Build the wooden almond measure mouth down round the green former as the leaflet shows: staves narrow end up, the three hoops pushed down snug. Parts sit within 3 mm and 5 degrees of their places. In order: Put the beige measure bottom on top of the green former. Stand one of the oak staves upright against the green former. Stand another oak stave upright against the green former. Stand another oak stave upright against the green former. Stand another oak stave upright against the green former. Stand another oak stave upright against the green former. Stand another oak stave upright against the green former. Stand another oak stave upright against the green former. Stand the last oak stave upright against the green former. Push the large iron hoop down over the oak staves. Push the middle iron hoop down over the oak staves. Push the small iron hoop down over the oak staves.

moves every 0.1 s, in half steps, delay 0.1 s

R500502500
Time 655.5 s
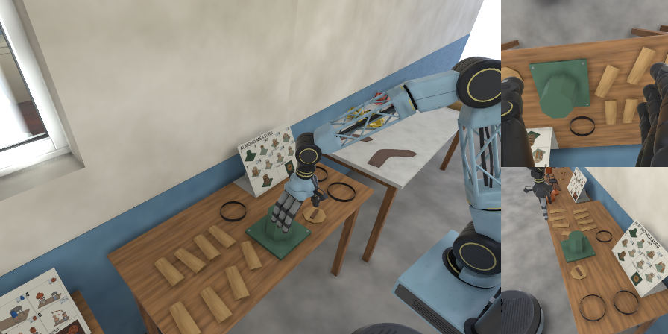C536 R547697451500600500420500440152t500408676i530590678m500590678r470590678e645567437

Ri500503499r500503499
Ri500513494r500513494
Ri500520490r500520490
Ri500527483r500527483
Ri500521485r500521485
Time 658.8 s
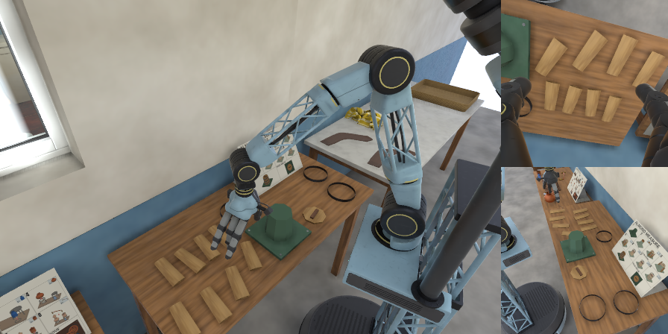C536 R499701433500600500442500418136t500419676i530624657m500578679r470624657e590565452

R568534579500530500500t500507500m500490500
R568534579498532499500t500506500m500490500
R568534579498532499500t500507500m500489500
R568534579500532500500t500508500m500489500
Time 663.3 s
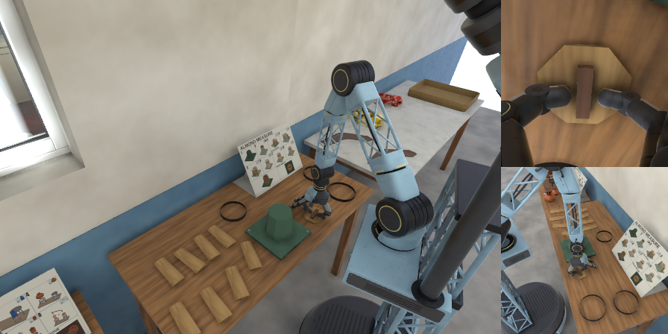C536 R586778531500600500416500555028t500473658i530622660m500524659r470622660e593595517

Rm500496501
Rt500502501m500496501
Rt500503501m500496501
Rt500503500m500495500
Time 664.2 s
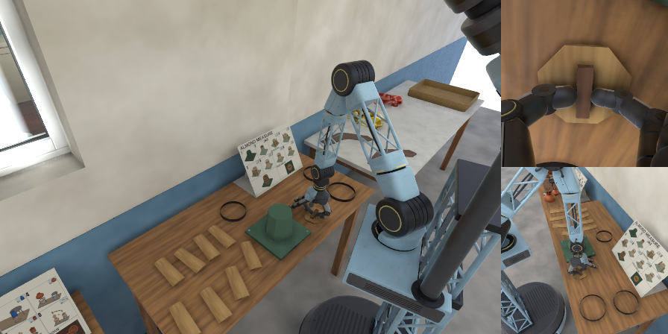C536 R586778531500600500416500555015t500479658i530621660m500518660r470621660e593595517

Rt500503498i500494505m500492497r500494505
Ri500493505m500493497r500493505
Rt500504499i500494504r500494504
Ri500496503r500496503
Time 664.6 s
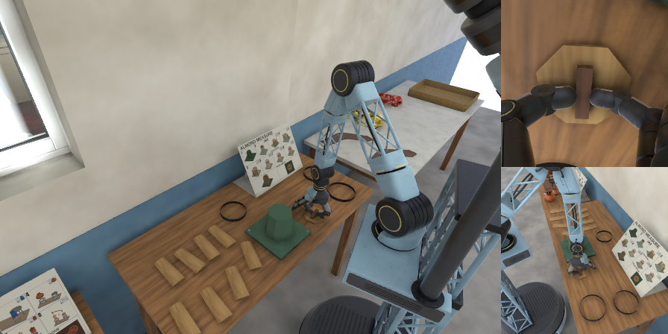C536 R586779531500600500416500555013t500479657i530614666m500516659r470614666e593595518

Ri500499500r500499500
hold
hold
R500500500i500494504m500493497r500494503
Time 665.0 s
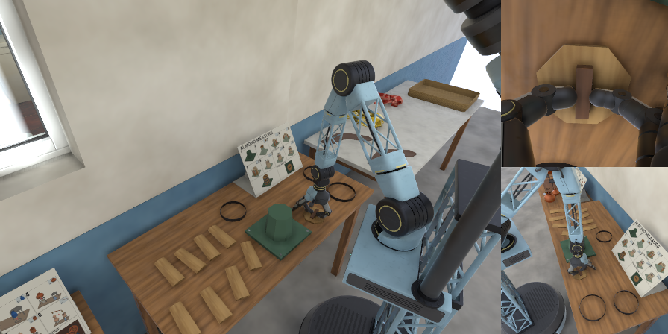C536 R586778531500600500416500555013t500479657i530608670m500516659r470608670e593595518

R500492500i500492505r500492505
R496470498t500504498r500492505
R492448494500504500500t500505498i500497501r500494503
R481424488500506500500i500499500r500497501
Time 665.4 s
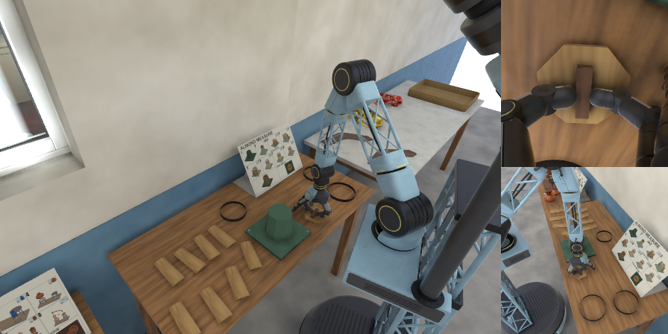C536 R586776531500600500416500555013t500479657i530602674m500516659r470602674e594593516

R471408483500506500500i500498501
R456394476500506500500i500496502m500492497r500497501
R446390469498508499500
R435394461498508499500
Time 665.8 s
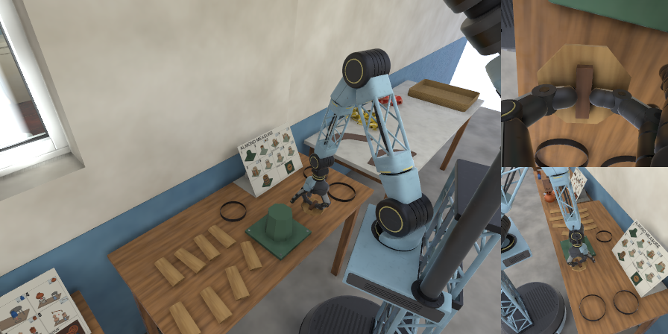C536 R580758528500600501419499558013t500479657i530599675m500516660r470598675e597579498

R426402456498510499500
R414420448498510499500i500498500r500499501
R404440441498510499500
R397468437500508500500
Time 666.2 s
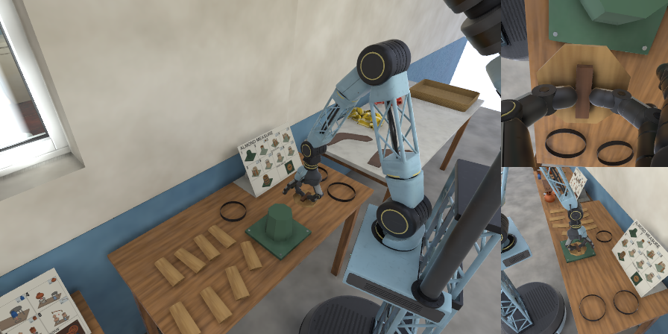C536 R566738519500600500423500564013t500479657i530596676m500516660r470596676e599568475

R398490436500506500500
R409508441500506500500
R422518450497506501500
R443522462
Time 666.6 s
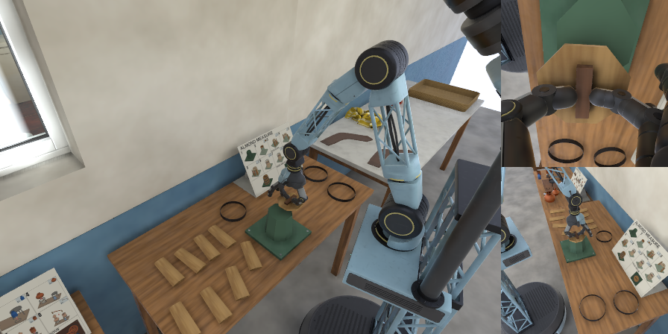C536 R546734506501600501426500568013t500479657i530595676m500516660r470595677e592567466

R458522472499504502500
R479516485
hold
hold
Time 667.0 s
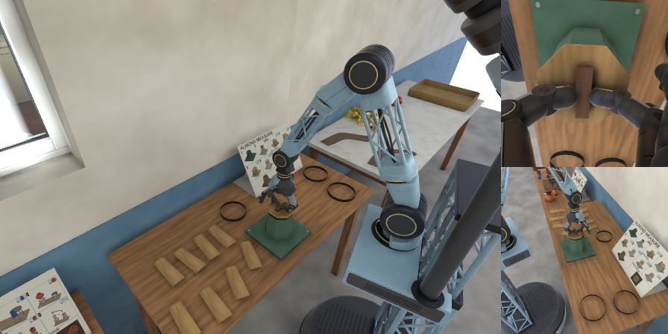C536 R537738500501600500428500570013t500479657i530595676m500516660r470595677e585570465

R502500501
hold
hold
R501502503
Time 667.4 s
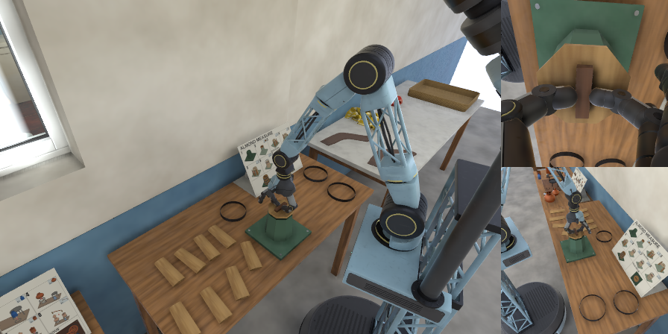C536 R537738500500600500428500570013t500479657i530595676m500516660r470595677e585570465

hold
hold
hold
R501512503
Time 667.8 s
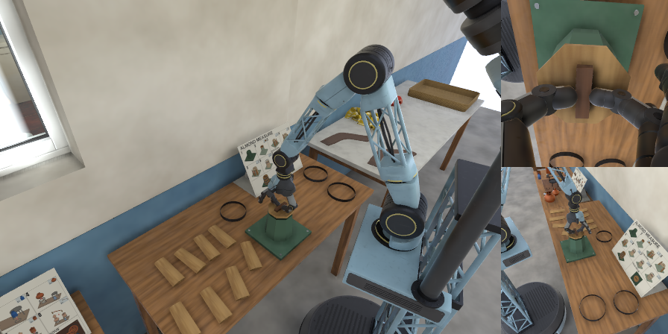C536 R537738500500600500428500570013t500479657i530595676m500516660r470595677e585570465

R500520504
R498522504
R500516500
R501512498
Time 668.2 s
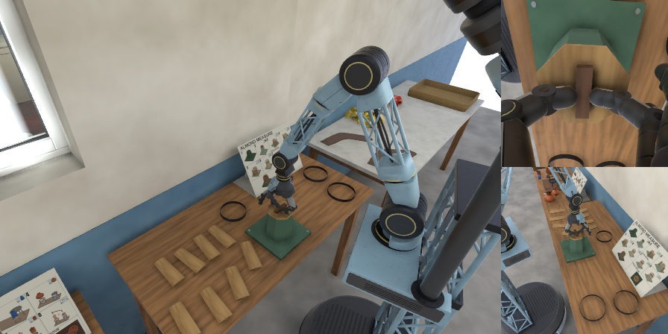C536 R537741501500600500428500570013t500479657i530595676m500516660r470595677e583572467

R500510500t500503499i500499501m500494497
Rt500501500i500499500m500498499
Rt500499500i500500499m500500501
Ri500501500m500501500
Rt500499500i500501500m500501500
Rt500499500m500502500
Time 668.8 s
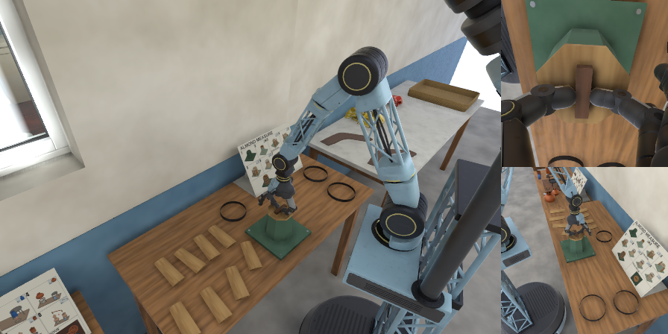C536 R537742501500600500428500570015t500478657i530596675m500516660r470595677e582572468

Rt500497500m500504500
Rt500492501i500509495m500510501r500510495
Rt500491502i500517491m500511501r500517491
Rt500491502i500517490m500511501r500521487
Rt500493501i500515490r500517488
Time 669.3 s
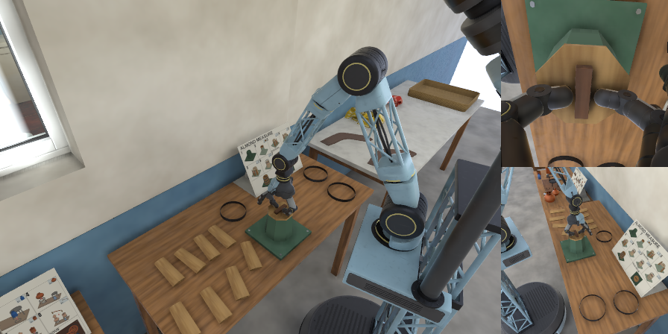C536 R537742501500600500428500570027t500473657i530604672m500523660r470604672e582572468

Ri500513491r500510492
Rr500509493
Rt500502501i500507494m500498501r500506494
Rt500504500i500502498m500499500r500504496
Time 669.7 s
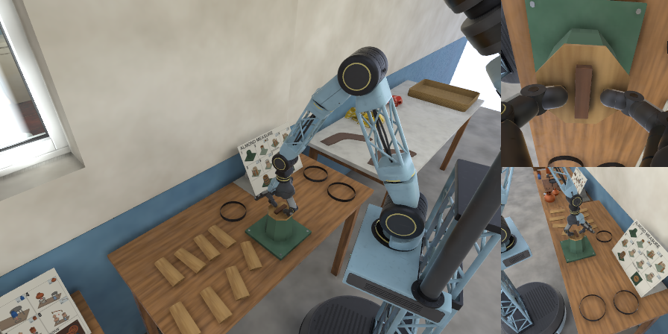C536 R537742501500600500428500570038t500468657i530622660m500529660r470620661e582572468

Rt500506499i500498502m500495498r500498502
Rt500507498i500493506m500493497r500492506
Rr500493506
R500496500t500502500m500498500r500496503
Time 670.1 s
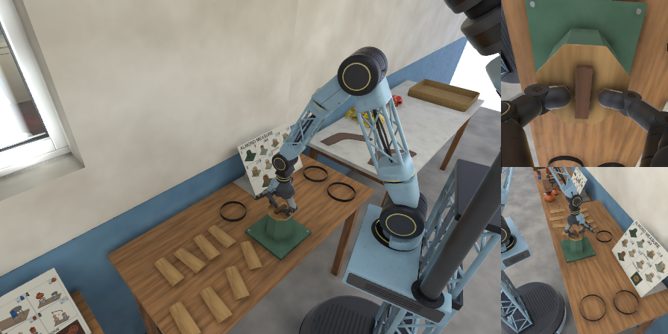C536 R537742501500600500428500570029t500473657i530621660m500525658r470621661e582572468

R500480500t500495502i500502498m500505503r500503498
R493470496499492502500t500488504i500506495m500512505r500507495
R478468491500478500500t500487504i500507494m500513505r500507494
R449472481500464500500
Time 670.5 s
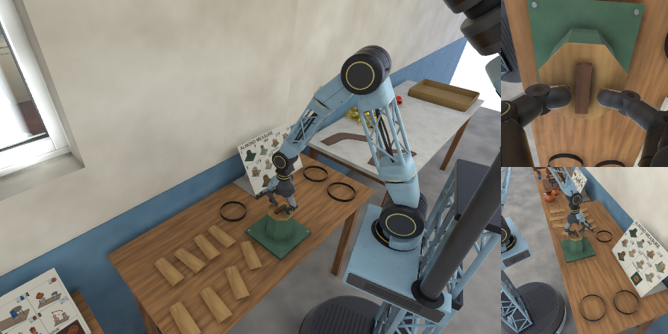C536 R537739501500600500427500568033t500471658i530620661m500527660r470621661e585571466

R413476468501456498500
R389484458501454498500r500503497
R374496452501456498500
R369506452500460500500r500504496
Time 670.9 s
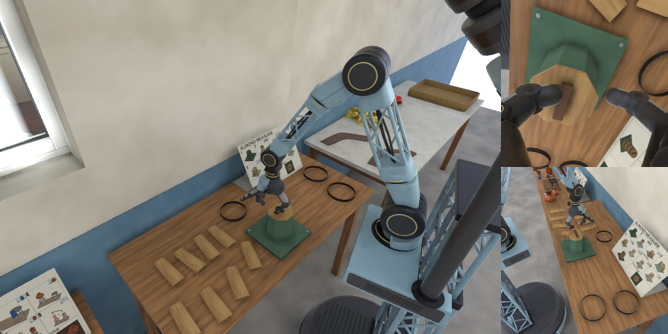C536 R522733495500600500411500546051t500462661i530624657m500536663r470622660e582571464

R368512452499462502500
R369520452499462502500
R369528452499462502500
R369534452499462502500
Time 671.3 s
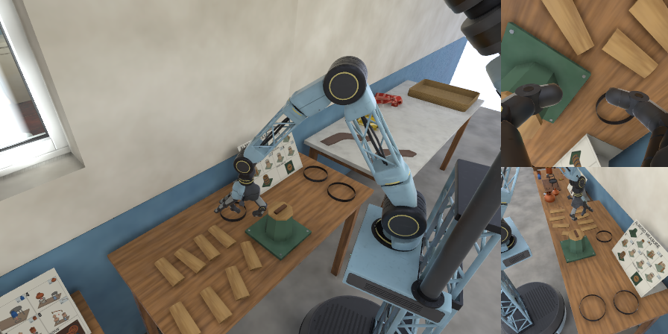C536 R496735485501600500402501520052t500461661i530624657m500536663r470622659e568579464

R371538453499464502500
R373540454499464502500
R374544457501466503500
R372546456501466503500
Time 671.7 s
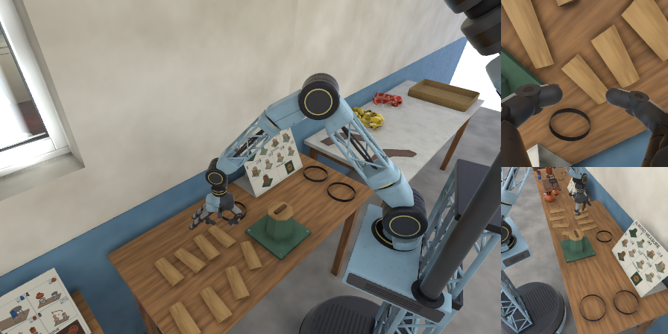C536 R470742475502600500400502494052t500461661i530624657m500536663r470622659e551592464

R374546457501466503500
R374546457501466503500
R376546458501466503500
R378548459499464502500
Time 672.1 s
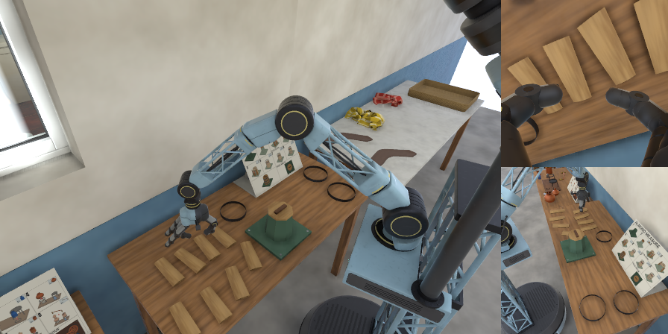C536 R445750466502600500405502470052t500461661i530624657m500536663r470622659e534610463

R382546459498464504500
R389546462500466504500
R399544465500466504500
R414546470501464503500
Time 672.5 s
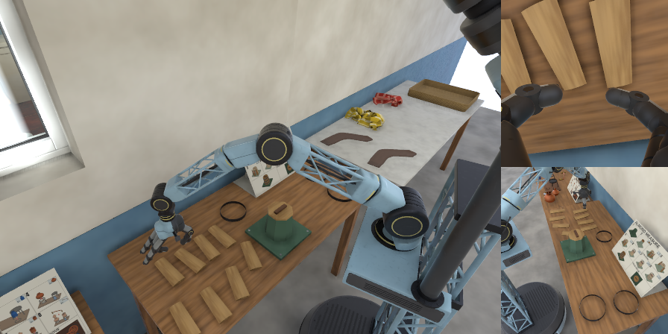C536 R421759457501600500415501448052t500461661i530624657m500536663r470622659e521633460

R438546480501464503500
R463538488501472503500
R484522496501484503500
hold
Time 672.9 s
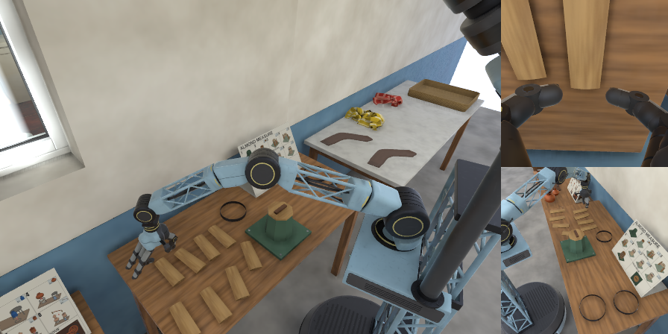C536 R408767452501600500429501429052t500461661i530624657m500536663r470622659e513653456

R500500500
R501500498499500502500
R500504500
R500522504
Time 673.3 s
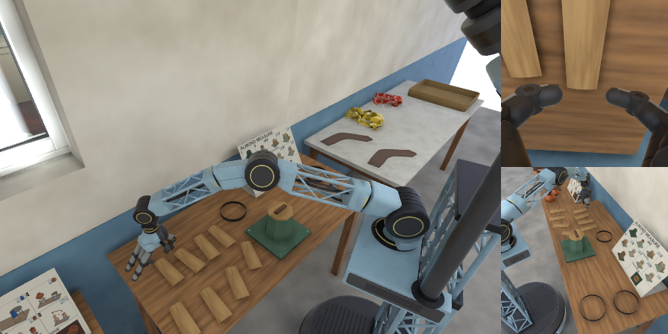C536 R407768452500600501431501427052t500461661i530624657m500536663r470622659e513654456

R503544508
R501554507
R500548504
R500532500
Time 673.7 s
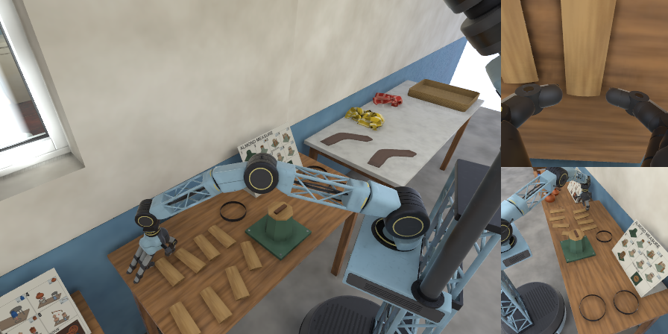C536 R407775453500600500431500427052t500461661i530624657m500536663r470622659e512658457

R503524499
R500514500
R499508502
hold
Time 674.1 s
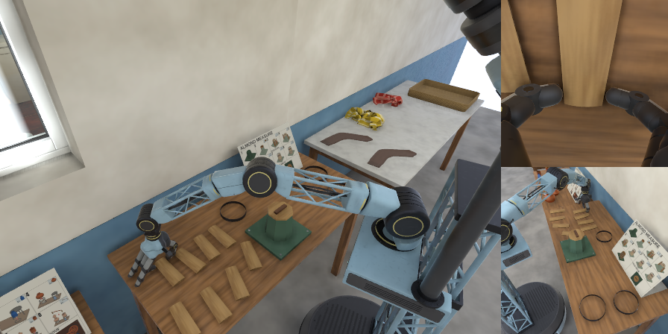C536 R407780453500600500431500427052t500461661i530624657m500536663r470622659e512661456

hold
R502504501t500501498m500499498r500503497
Rt500505497m500496497
R500504500m500495497
Rm500496499
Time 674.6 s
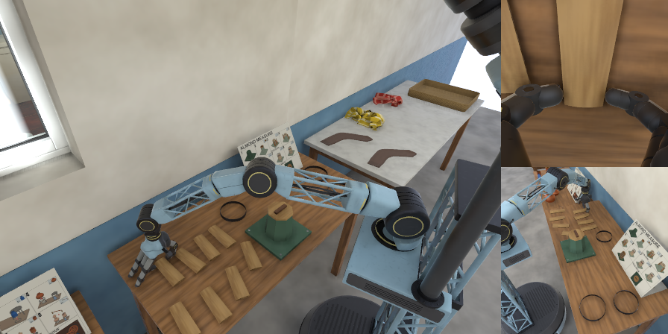C536 R407780453500600500431500427049t500463659i530624657m500535661r470621660e512661457

Rt500499501m500499500r500503497
Rt500501501i500496503m500496499r500501499
Ri500493506r500498501
R502500501t500503498i500492506m500495498r500497502
R502498501i500492506r500498502
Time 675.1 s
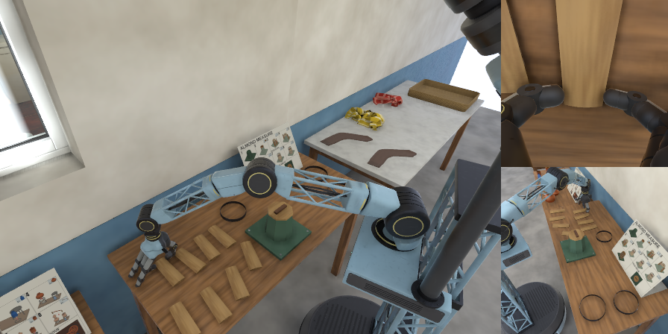C536 R407780453500600500431500427045t500464659i530621660m500533660r470619662e512662456

R502496501t500503498i500492506
R500496500t500504499i500494505m500495499r500501499
R500496500i500495503
Rt500505499i500496502m500495499
